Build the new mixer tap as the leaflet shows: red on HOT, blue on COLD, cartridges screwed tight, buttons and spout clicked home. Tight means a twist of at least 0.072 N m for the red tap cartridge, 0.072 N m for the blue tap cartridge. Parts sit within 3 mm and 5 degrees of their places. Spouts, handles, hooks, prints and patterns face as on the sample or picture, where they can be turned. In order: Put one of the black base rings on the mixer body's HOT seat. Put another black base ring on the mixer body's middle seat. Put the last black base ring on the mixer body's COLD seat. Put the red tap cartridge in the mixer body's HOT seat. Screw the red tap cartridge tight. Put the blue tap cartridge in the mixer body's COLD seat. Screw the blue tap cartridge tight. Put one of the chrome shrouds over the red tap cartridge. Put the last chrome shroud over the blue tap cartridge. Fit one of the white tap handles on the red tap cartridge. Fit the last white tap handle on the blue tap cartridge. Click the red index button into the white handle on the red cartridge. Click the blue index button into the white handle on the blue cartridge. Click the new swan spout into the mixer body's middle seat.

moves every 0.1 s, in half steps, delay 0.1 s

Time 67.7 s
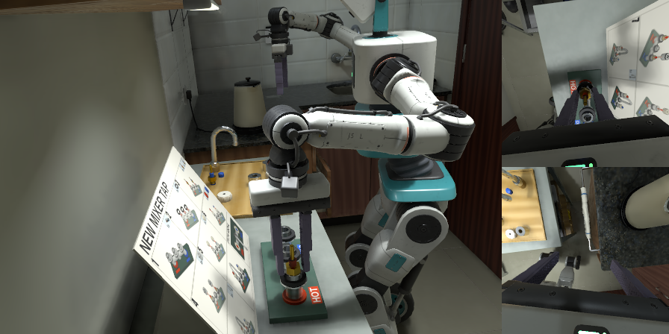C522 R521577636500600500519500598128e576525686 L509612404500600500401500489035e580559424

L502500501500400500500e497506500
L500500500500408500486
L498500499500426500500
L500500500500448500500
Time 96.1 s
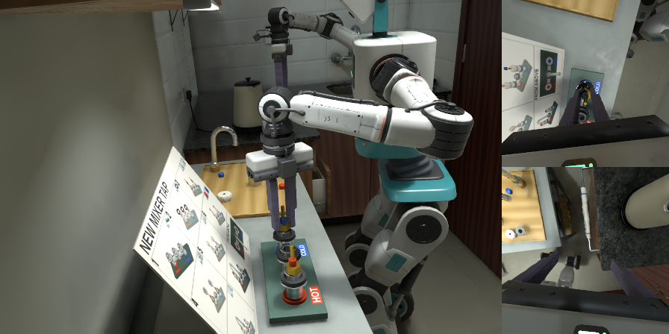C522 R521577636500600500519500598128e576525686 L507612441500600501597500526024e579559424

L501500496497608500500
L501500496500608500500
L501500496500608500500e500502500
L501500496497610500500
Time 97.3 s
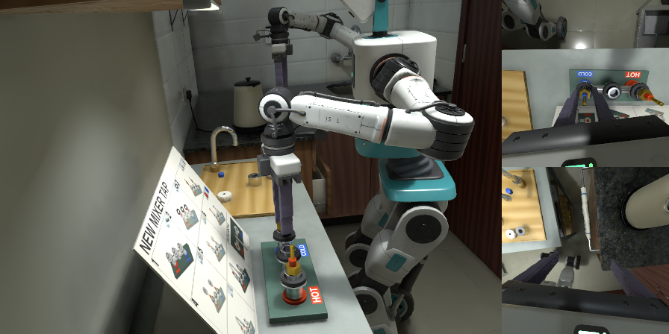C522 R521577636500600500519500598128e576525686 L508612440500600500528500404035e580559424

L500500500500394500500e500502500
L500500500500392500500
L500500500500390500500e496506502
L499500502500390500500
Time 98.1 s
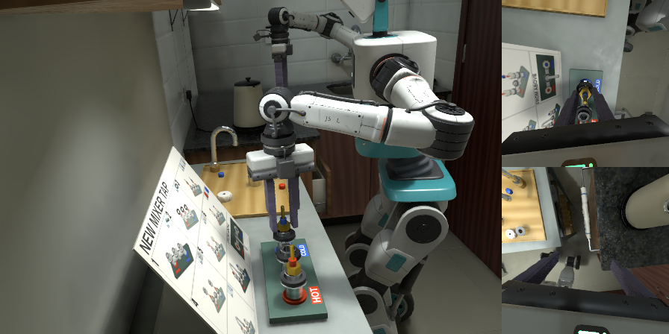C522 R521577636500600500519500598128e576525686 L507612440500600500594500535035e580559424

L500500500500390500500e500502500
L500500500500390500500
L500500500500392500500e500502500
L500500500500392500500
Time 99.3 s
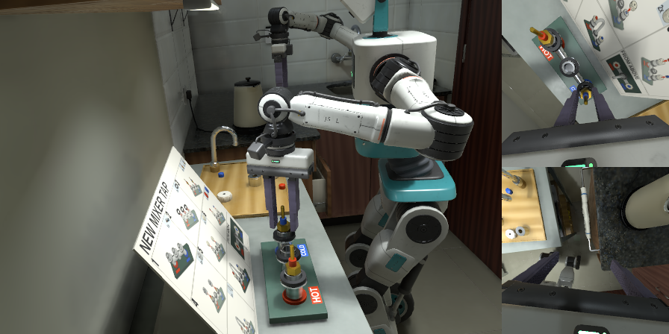C522 R521577636500600500519500598128e576525686 L508612440500600500408500539035e579559424

L500500500502400501500
L500500500500410500486
L500500500500428500500e500502500
L500500500500446500500
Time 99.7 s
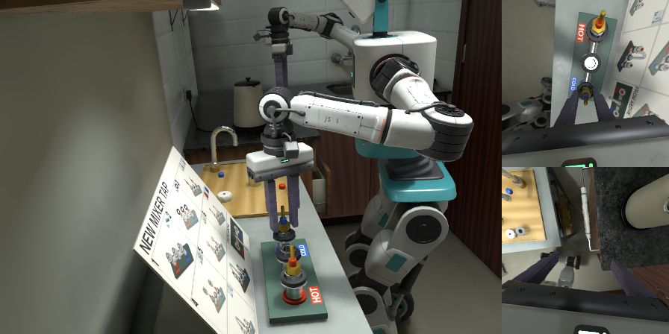C522 R521577636500600500519500598128e576525686 L508612440500600500407500464035e579559424

L500500500500470500500
hold
hold
L500500500500502500496
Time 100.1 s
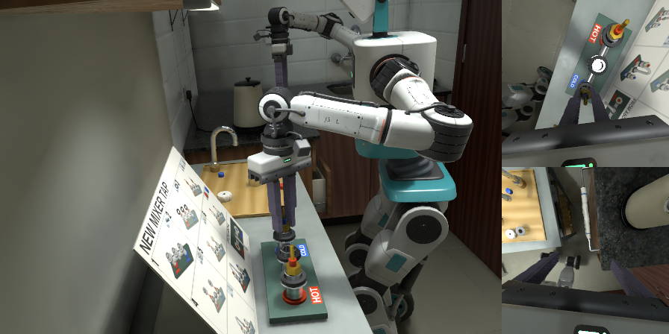C522 R521577636500600500519500598128e576525686 L508612440500600500419500442024e579560424

hold
hold
L500500500500514500500
L500500500500536500500
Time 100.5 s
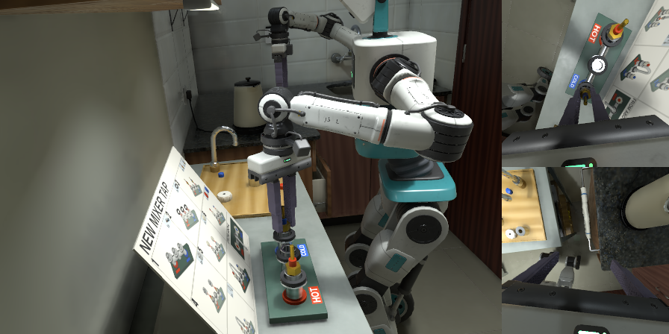C522 R521577636500600500519500598128e576525686 L508612440500600500418500443024e579560424

L500500500500568500500e499506502
L500500500500594500500
L500500500500606500500
L500500500500608500500
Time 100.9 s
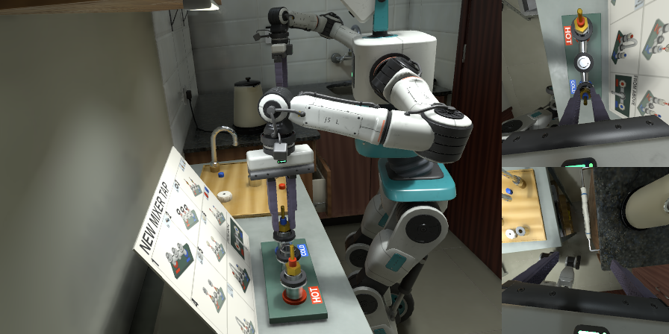C522 R521577636500600500519500598128e576525686 L507612440500600500400500497024e579560424

L502500501500608500500e500502500
L502500501500610500500
L503500500500610500500
L503500500500608500500e503502500
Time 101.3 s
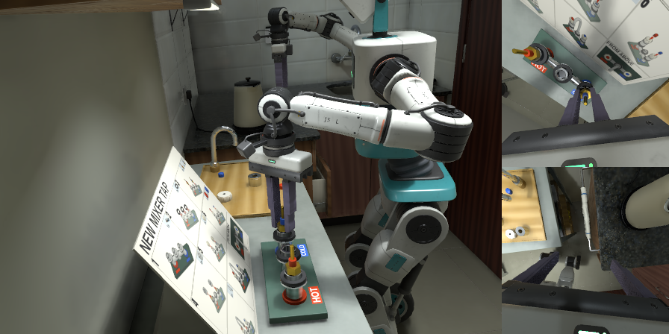C522 R521577636500600500519500598128e576525686 L507612440500600500430500572024e579560424

L503500500500608500500
L503500500498610499500
L504500498498610499500e503502500
L504500498500608500500
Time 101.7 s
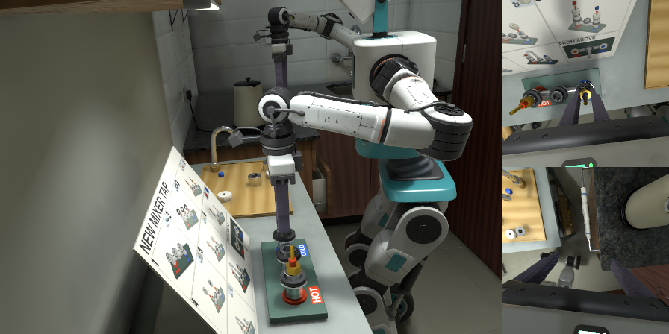C522 R521577636500600500519500598128e576525686 L507612441500600500506500600024e579559424

L504500498498608499500
L503500497498608499500e500502500
L503500497498608499500
L503500497498608499500
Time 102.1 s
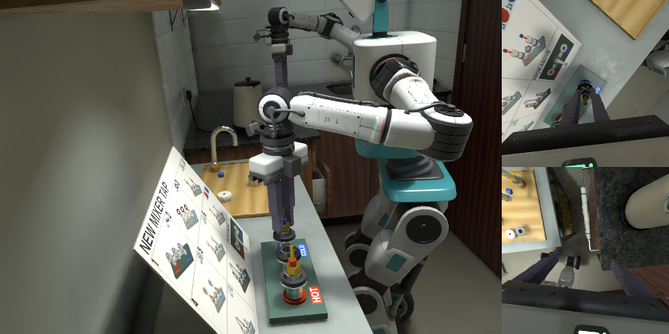C522 R521577636500600500519500598128e576525686 L507612441500600500571500571024e579559424

L503500497498610499500
L501500496499610502500e499504502
L501500496499608502500
L501500496497608500500
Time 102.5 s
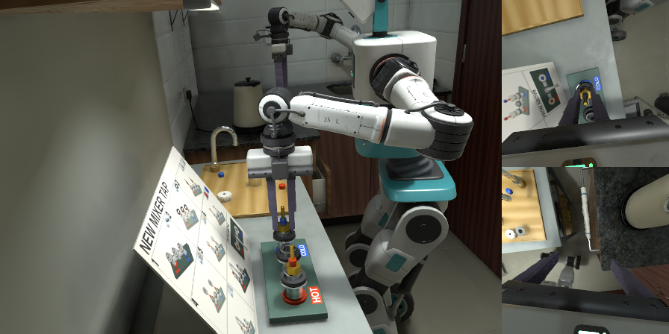C522 R521577636500600500519500598128e576525686 L507612441500600501599500485024e579559424

L501500496497608500500e500500500
L501500496499606502500
L500500497500586500500
L500500497500564500511
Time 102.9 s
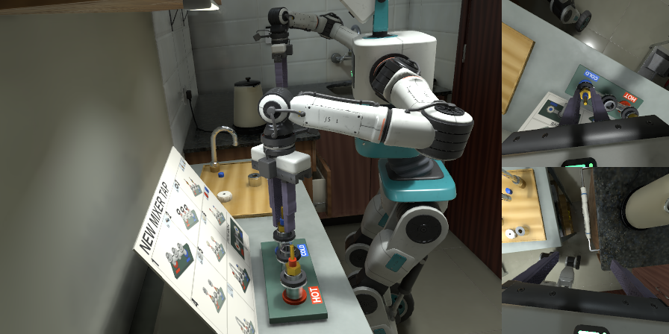C522 R521577636500600500519500598128e576525686 L508612441500600500558500419024e579559424

L500500497499552502500
L500500497499542502500e499508502
L500500497500504500500
L498500499500460500500
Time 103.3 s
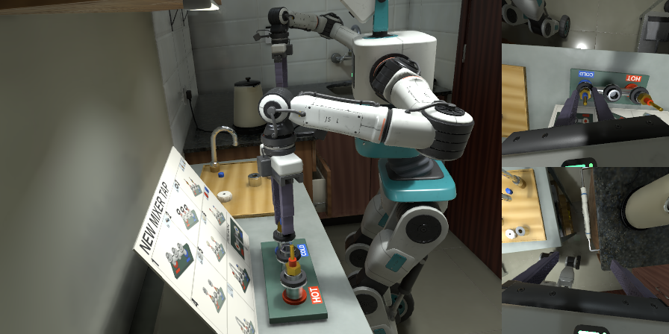C522 R521577636500600500519500598128e576525686 L508612441500600500528500404035e579559424

L500500500500424500500
L500500500500402500500
L500500500500394500500e503504500
L500500500500392500500
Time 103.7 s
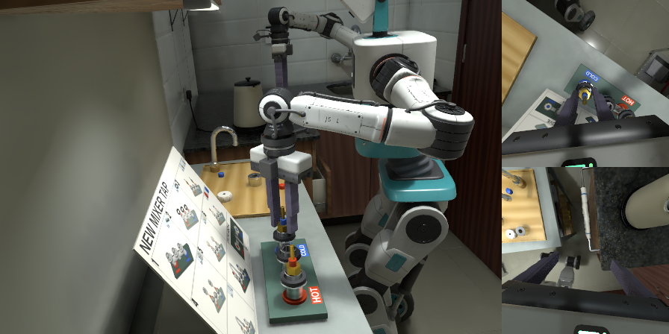C522 R521577636500600500519500598128e576525686 L508612440500600500571500429035e580559424

L500500500500390500500
L500500500500390500500e500500500
L499500502500392500500
L500500500500396500500e496506502
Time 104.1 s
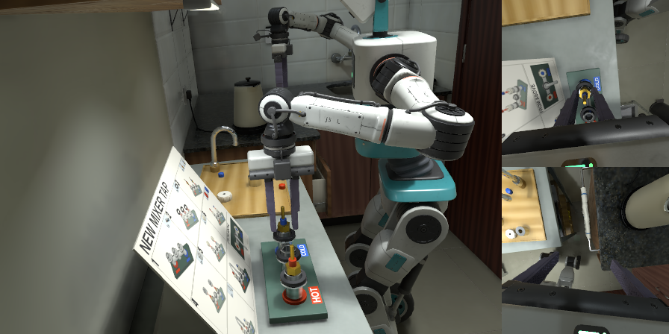C522 R521577636500600500519500598128e576525686 L508612440500600500600500505035e580559424

L500500500500418500500
L500500500500442500486
L500500500500458500500
L500500500500468500500
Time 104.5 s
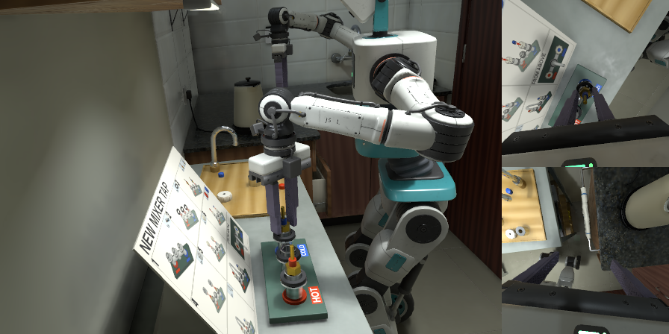C522 R521577636500600500519500598128e576525686 L508612440500600500578500563035e579560424

L500500500500482500500
hold
hold
hold
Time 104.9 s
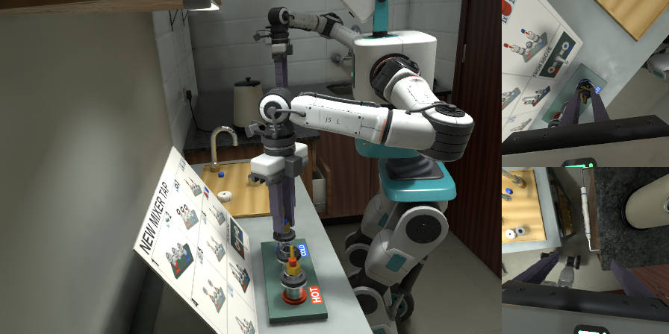C522 R521577636500600500519500598128e576525686 L508612440500600500567500574024e580559424

L500500500500500500496
hold
hold
L500500500500516500500
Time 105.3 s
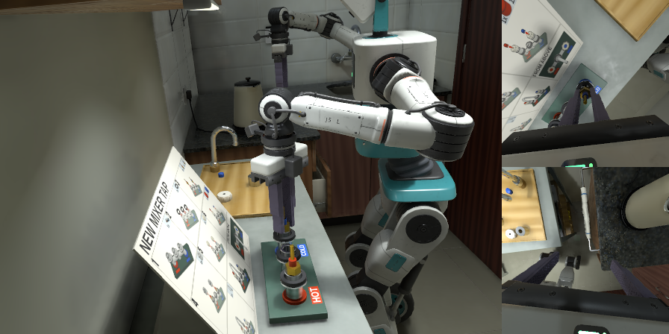C522 R521577636500600500519500598128e576525686 L508612440500600500567500574024e580559424

L500500500500534500500
L500500500500544500500
L500500500500550500500
L500500500500554500500e500504500
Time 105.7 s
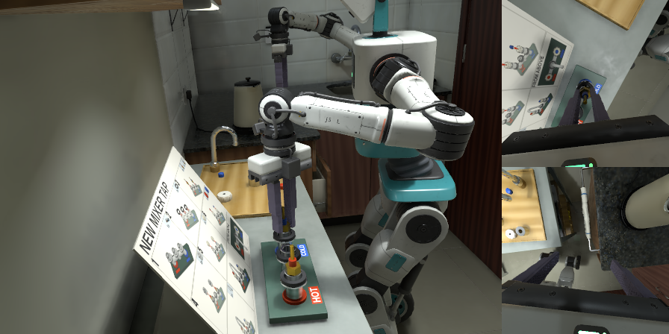C522 R521577636500600500519500598128e576525686 L507612440500600500584500554024e580559424

L500500500500556500500
L500500500500556500500
L500500500500554500500
L500500500500480500500
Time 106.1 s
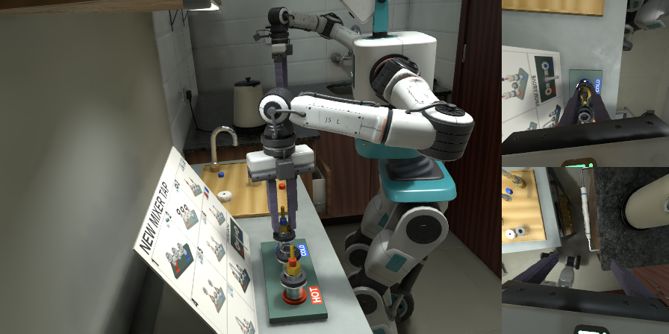C522 R521577636500600500519500598128e576526686 L507612440500600500599500517026e580559424

hold
L500500500500486500494
hold
hold
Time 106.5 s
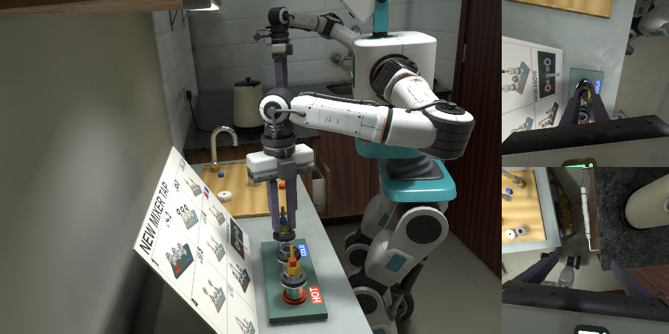C522 R521577636500600500519500598128e576525686 L507612440500600500595500531024e580559424

L500500500500518500500
L500500500500534500500e496506502
L500500500500538500500
L502500501500532500500
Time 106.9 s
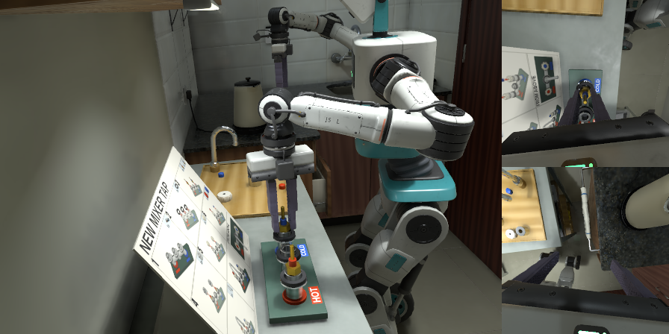C522 R521577636500600500519500598128e576525686 L507612440500600500598500518026e579559424

L502500501500522500500
hold
L502500501500506500504
L500500500500504500500
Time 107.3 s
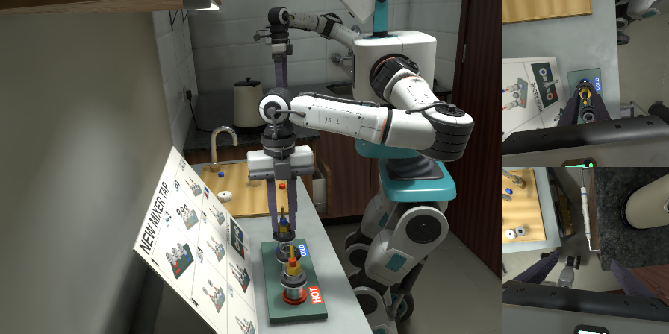C522 R521577636500600500519500598128e576525686 L507612440500600500600500507026e580559424

hold
hold
hold
hold
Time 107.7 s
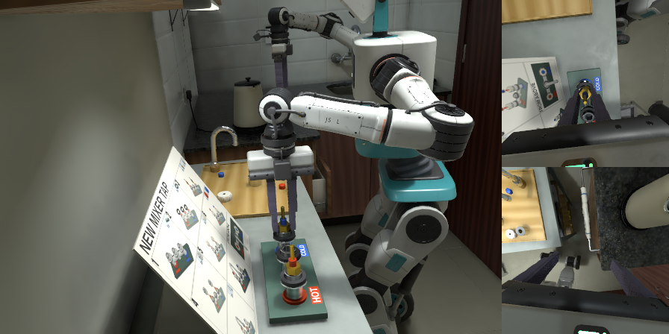C522 R521577636500600500519500598128e576525686 L507612440500600500600500507027e580559424

hold
L502500501500504500511
hold
hold
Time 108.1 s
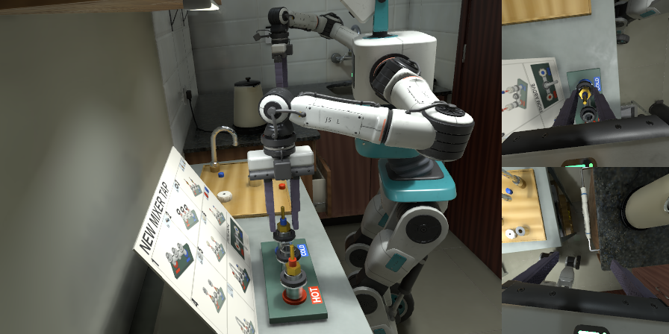C522 R521577636500600500519500598128e576525686 L508612440500600500600500506038e580559424

hold
L500492500
L499480504
L496474520500500500519
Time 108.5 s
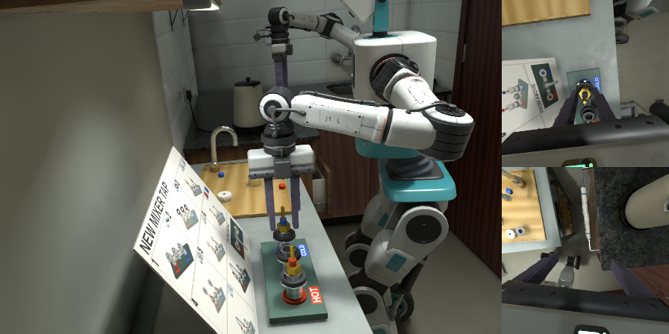C522 R521577636500600500519500598128e576525686 L508611441500600500600500505038e580559424

L493478544
L487486569500502500500
L484494587
L486502597500502500500
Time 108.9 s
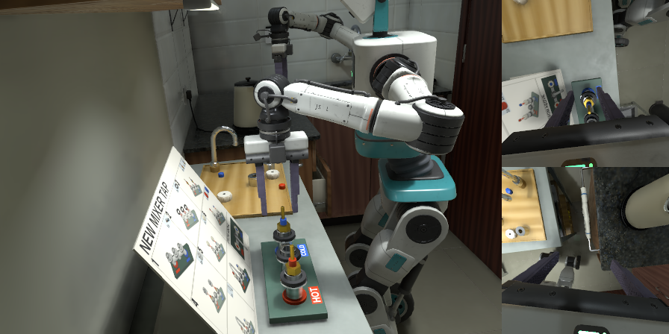C522 R521577636500600500519500598128e576525686 L505607452499600500600501504057e575556424

L486508600501504498500
L484512600
L484512600
L484512600502502501500
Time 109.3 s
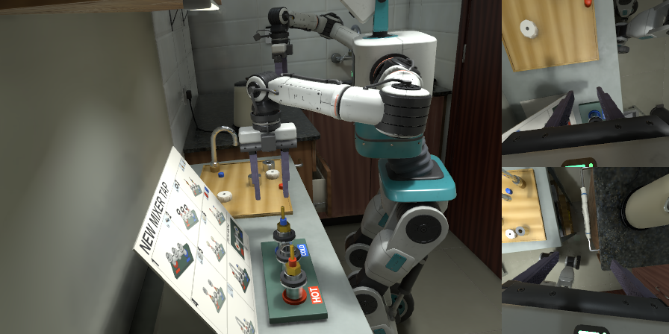C522 R521577636500600500519500598128e576525686 L502608471500600499600500503057e562548427

L482510599502504501500e424462537
L484510600e423460545
L484510600502502501500e425460551
L485512599
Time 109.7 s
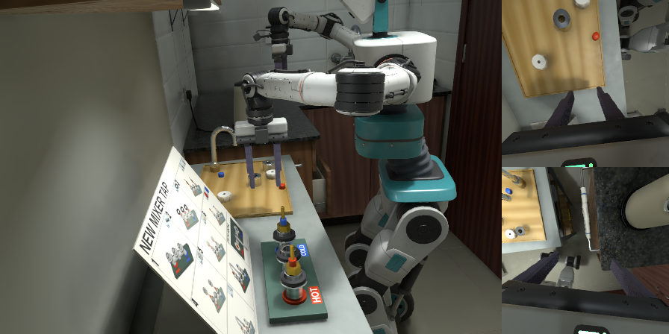C522 R521577636500600500519500598128e576525686 L499611494500600499600500501057e545540435

L482510599503502500500
L482512599503504500500
L484512600
L485512596e443486577
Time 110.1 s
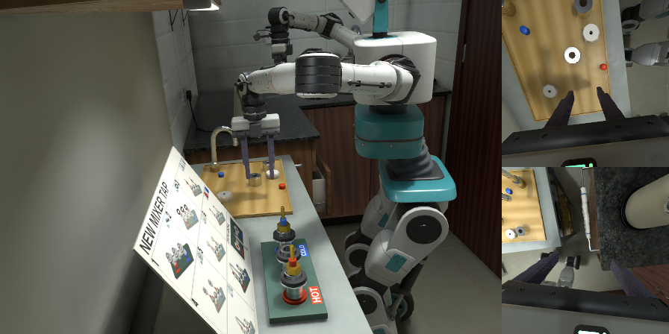C522 R521577636500600500519500598128e576526686 L495614518500600500600500499057e528534450

L486514589502502501500e451490577
L488516574e462500565
L491516556502502501500e473504548
L494512534
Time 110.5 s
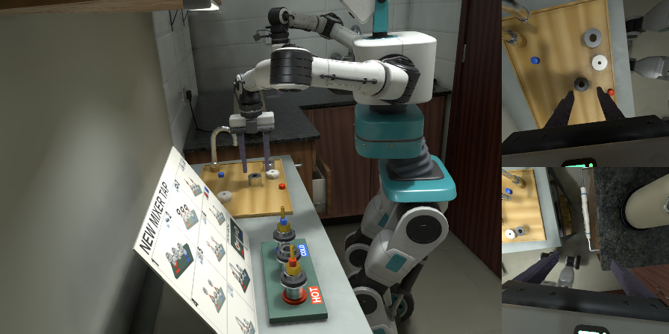C522 R521577636500600500519500598128e576526686 L492617537500600499600500498057e517532467

L498510514
L497508503
hold
hold
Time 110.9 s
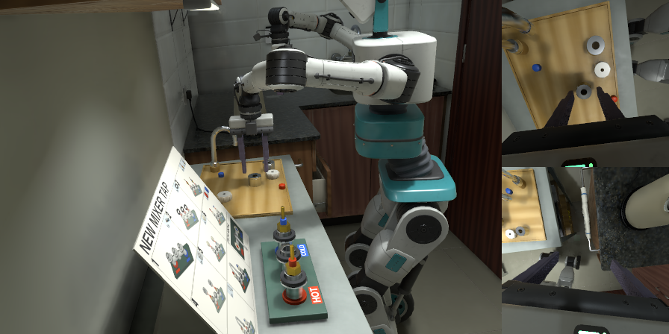C522 R521577636500600500519500598128e576525686 L491619540500600500600500497057e515533471

hold
L498510499
L496522499
L496532499500502497500
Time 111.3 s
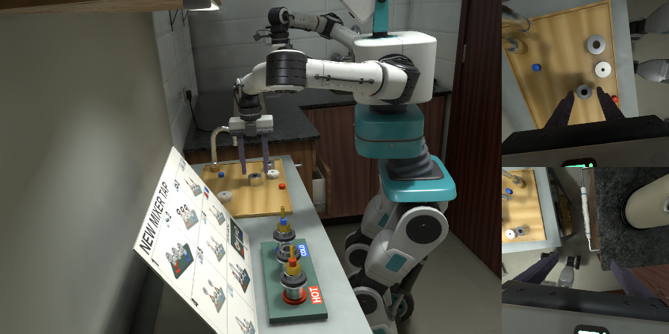C522 R521577636500600500519500598128e576525686 L491621539499600500600501497057e515534471

L497534500
L500526500500500500500
L500516500
L500508500
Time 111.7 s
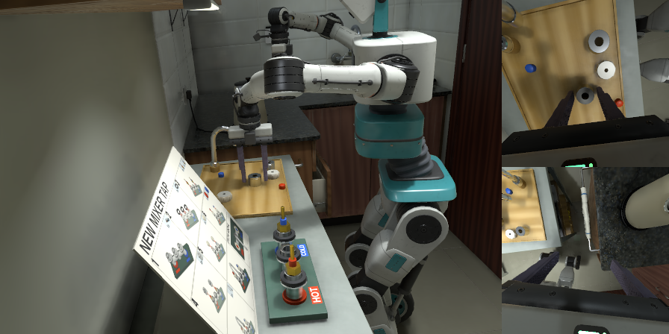C522 R521577636500600500519500598128e576525686 L491627539501600500600499496057e514537472

hold
hold
L500500500500500500480
hold
